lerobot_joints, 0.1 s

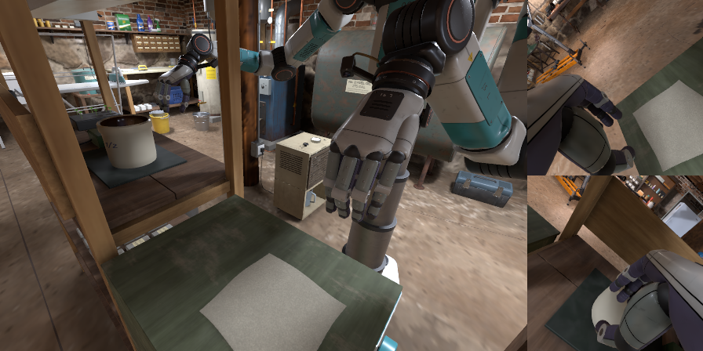R joints -20 50 37 95 77 -60 -29, 399 -560 215, 19 6 -98, 97 11 20, 39, tips 16 22 122, 21 80 123, 4 73 123, -12 73 119, -28 76 108. L joints 25 6 -25 112 0 -98 25, 515 71 221, 0 0 -100, -100 0 0, 38, tips 15 -21 122, 21 -74 123, 4 -73 123, -12 -74 120, -28 -76 107. Torso joints 589. Camera 791 171 396, -66 -59 -47, -67 74 1
{"right_j1.pos": -19.6, "right_j2.pos": 49.9, "right_j3.pos": 37.5, "right_j4.pos": 95.0, "right_j5.pos": 76.7, "right_j6.pos": -59.9, "right_j7.pos": -29.1, "right_grip.pos": 42, "right_thumb_x.pos": 15.6, "right_thumb_y.pos": 22.0, "right_thumb_z.pos": 121.6, "right_index_x.pos": 20.9, "right_index_y.pos": 79.8, "right_index_z.pos": 123.2, "right_middle_x.pos": 4.2, "right_middle_y.pos": 72.6, "right_middle_z.pos": 123.2, "right_ring_x.pos": -12.3, "right_ring_y.pos": 73.5, "right_ring_z.pos": 119.4, "right_little_x.pos": -27.7, "right_little_y.pos": 75.8, "right_little_z.pos": 107.5, "left_j1.pos": 24.6, "left_j2.pos": 6.5, "left_j3.pos": -24.5, "left_j4.pos": 111.8, "left_j5.pos": 0.5, "left_j6.pos": -97.6, "left_j7.pos": 25.4, "left_grip.pos": 41, "left_thumb_x.pos": 15.3, "left_thumb_y.pos": -20.7, "left_thumb_z.pos": 122.1, "left_index_x.pos": 21.1, "left_index_y.pos": -73.9, "left_index_z.pos": 123.2, "left_middle_x.pos": 4.2, "left_middle_y.pos": -73.3, "left_middle_z.pos": 123.0, "left_ring_x.pos": -12.4, "left_ring_y.pos": -73.8, "left_ring_z.pos": 119.7, "left_little_x.pos": -27.8, "left_little_y.pos": -75.9, "left_little_z.pos": 107.5, "t1.pos": 588.8}

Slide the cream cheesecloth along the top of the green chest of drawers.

{"right_j1.pos": -28.1, "right_j2.pos": 42.3, "right_j3.pos": 41.9, "right_j4.pos": 106.3, "right_j5.pos": 74.0, "right_j6.pos": -59.7, "right_j7.pos": -26.9, "right_grip.pos": 41, "right_thumb_x.pos": 15.5, "right_thumb_y.pos": 21.8, "right_thumb_z.pos": 121.6, "right_index_x.pos": 20.9, "right_index_y.pos": 76.8, "right_index_z.pos": 123.2, "right_middle_x.pos": 4.3, "right_middle_y.pos": 72.7, "right_middle_z.pos": 123.1, "right_ring_x.pos": -12.4, "right_ring_y.pos": 73.6, "right_ring_z.pos": 119.4, "right_little_x.pos": -27.6, "right_little_y.pos": 75.1, "right_little_z.pos": 107.5, "left_j1.pos": 24.5, "left_j2.pos": 6.5, "left_j3.pos": -24.5, "left_j4.pos": 111.9, "left_j5.pos": 0.4, "left_j6.pos": -97.6, "left_j7.pos": 25.4, "left_grip.pos": 39, "left_thumb_x.pos": 15.3, "left_thumb_y.pos": -20.9, "left_thumb_z.pos": 122.3, "left_index_x.pos": 21.2, "left_index_y.pos": -72.6, "left_index_z.pos": 123.2, "left_middle_x.pos": 4.1, "left_middle_y.pos": -73.1, "left_middle_z.pos": 123.0, "left_ring_x.pos": -12.4, "left_ring_y.pos": -73.4, "left_ring_z.pos": 119.7, "left_little_x.pos": -27.7, "left_little_y.pos": -75.9, "left_little_z.pos": 107.8, "t1.pos": 588.8}
